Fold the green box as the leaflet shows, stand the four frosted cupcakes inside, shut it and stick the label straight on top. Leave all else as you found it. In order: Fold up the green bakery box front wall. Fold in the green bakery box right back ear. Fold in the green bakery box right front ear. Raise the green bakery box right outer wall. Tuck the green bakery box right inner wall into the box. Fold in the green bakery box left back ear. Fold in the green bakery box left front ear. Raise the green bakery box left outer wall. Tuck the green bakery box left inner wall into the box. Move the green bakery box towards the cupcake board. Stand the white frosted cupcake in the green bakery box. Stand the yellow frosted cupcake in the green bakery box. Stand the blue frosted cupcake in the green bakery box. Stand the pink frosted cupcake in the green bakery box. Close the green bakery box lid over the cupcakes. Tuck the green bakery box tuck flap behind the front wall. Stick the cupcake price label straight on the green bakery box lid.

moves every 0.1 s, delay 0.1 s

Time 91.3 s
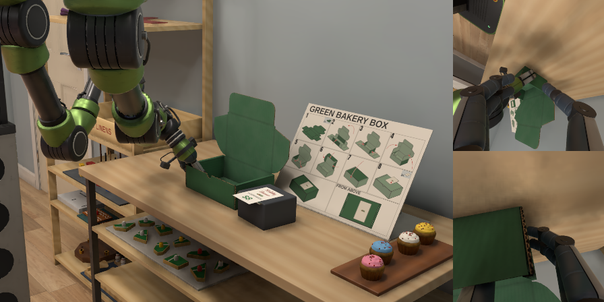C515 R485635680534584542438487577004t500485644i512505646m488507645e454569584 L445591697542585468534518592044t500531646i512470646m488470647e396596635

R500501498501500500500
hold
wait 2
Rt500511496i500491496m500492497
R500501498t500499500i500499500m500499500
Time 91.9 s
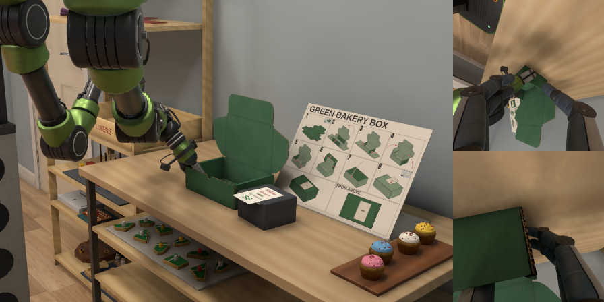C515 R486636680534584542437487577004t500485644i512505646m488507645e454569585 L445591697542585468534518592044t500531646i512470646m488470647e396596635

R500499498t500498500i500501500m500501500
R500496498501500500500t500498500i500503500m500503500
R501483495502500499500t500497500i500504500m500504500
R502468493504500496500t500492500i500513500m500513500
R501453491508501490500t500482501i500521500m500520501
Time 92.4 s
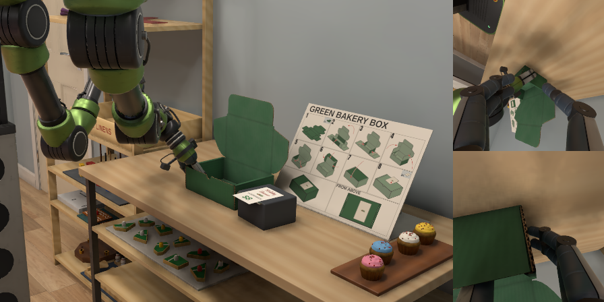C515 R486635679534584542437486577010t500482644i512507646m488509646e454570584 L445592698542585468534518592044t500531646i512470646m488470647e396596635

R504447489512502487500t500475501i500524501m500527501
R519453478511501492500t500472501i500530501m500528501
R538463466507499500500t500479500i500526500m500524500
R555474455503497506500t500489500
